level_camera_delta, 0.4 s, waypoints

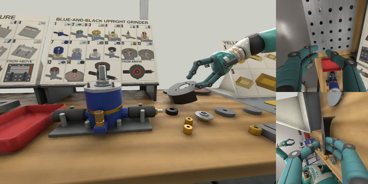R 209 59 377, -85 53 -4, 53 85 -1, 16, tips 0 -17 146, 12 16 146, -12 16 147. L -479 -47 132, 0 100 0, 7 0 100, 19, tips 0 19 145, 12 -18 146, -12 -18 147. Base. Head -6 16. Camera 148, 0 27 96, 100 0 0

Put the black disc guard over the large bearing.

R498501500500500500495t500505500i500501500m500499499 L500500500500500500501t500501500i500499500m500500500 B500500500
